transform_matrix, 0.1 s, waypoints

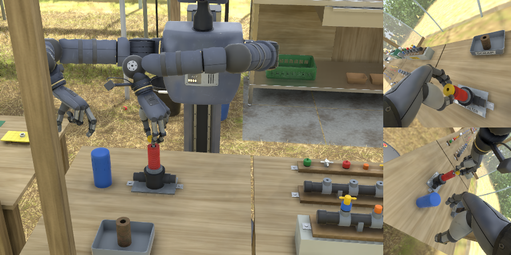R 489 -377 202, 28 -10 -95, 6 99 -9, 79, tips 15 -1 124, 23 94 125, 6 94 125, -10 40 66, -21 39 60. L 483 -140 180, 1 1 -100, -75 -66 -1, 24, tips 14 -28 124, 24 -66 125, 7 -67 126, -10 -43 56, -22 -42 51. Base. Camera 1762 42 930, -87 -4 -49, -5 100 0
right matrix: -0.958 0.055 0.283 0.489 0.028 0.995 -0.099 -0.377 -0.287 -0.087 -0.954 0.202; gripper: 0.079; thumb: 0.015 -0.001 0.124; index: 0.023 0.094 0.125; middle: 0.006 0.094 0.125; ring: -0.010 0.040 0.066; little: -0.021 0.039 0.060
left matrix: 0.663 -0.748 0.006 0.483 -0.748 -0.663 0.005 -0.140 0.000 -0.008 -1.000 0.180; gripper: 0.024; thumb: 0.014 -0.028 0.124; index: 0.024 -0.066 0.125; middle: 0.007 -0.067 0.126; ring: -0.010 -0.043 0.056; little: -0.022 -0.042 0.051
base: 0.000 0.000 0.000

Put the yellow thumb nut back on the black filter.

right matrix: -0.957 0.064 0.282 0.490 0.036 0.994 -0.104 -0.376 -0.287 -0.089 -0.954 0.202; thumb: 0.015 0.000 0.124; ring: -0.010 0.040 0.065
left matrix: 0.663 -0.749 0.005 0.483 -0.749 -0.663 0.005 -0.140 0.000 -0.007 -1.000 0.174; gripper: 0.009; thumb: 0.018 -0.048 0.118; index: 0.022 -0.055 0.122; middle: 0.007 -0.057 0.122; little: -0.021 -0.041 0.052
